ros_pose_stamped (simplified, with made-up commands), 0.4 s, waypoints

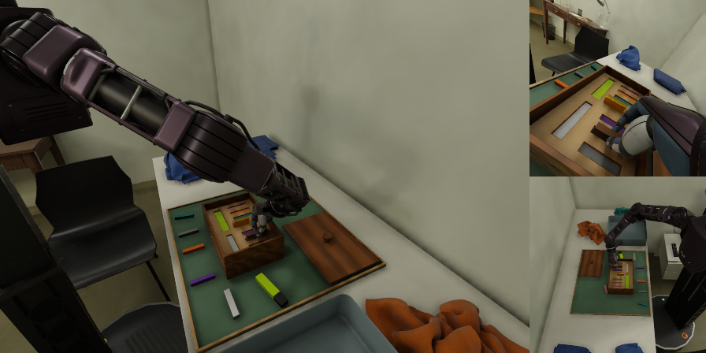R 348 -334 82, -24 10 -97, 40 91 0, 1, tips 13 29 104, 13 49 105, 5 38 52, -9 36 47, -18 35 43. Base. Camera -45 -729 573, 64 59 -49, 66 -75 -3
pose: {position: {x: 0.3480, y: -0.3341, z: 0.0824}, orientation: {x: -0.205, y: -0.970, z: -0.027, w: 0.128}}
gripper: {position: 0.0013}
thumb: {thumb_x: 0.0127, thumb_y: 0.0293, thumb_z: 0.1042}
index: {index_x: 0.0133, index_y: 0.0486, index_z: 0.1052}
middle: {middle_x: 0.0055, middle_y: 0.0378, middle_z: 0.0524}
ring: {ring_x: -0.0086, ring_y: 0.0358, ring_z: 0.0471}
little: {little_x: -0.0184, little_y: 0.0351, little_z: 0.0429}
base: {forward: 0.0000, left: 0.0000, turn_left: 0.000}

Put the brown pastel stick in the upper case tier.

pose: {position: {x: 0.3462, y: -0.3329, z: 0.0787}, orientation: {x: -0.209, y: -0.969, z: -0.028, w: 0.128}}
gripper: {position: 0.0000}
thumb: {thumb_x: 0.0138, thumb_y: 0.0421, thumb_z: 0.0996}
index: {index_x: 0.0156, index_y: 0.0357, index_z: 0.1003}
middle: {middle_x: 0.0055, middle_y: 0.0378, middle_z: 0.0523}
ring: {ring_x: -0.0089, ring_y: 0.0351, ring_z: 0.0477}
little: {little_x: -0.0181, little_y: 0.0352, little_z: 0.0431}
base: {forward: 0.0001, left: 0.0001, turn_left: 0.000}
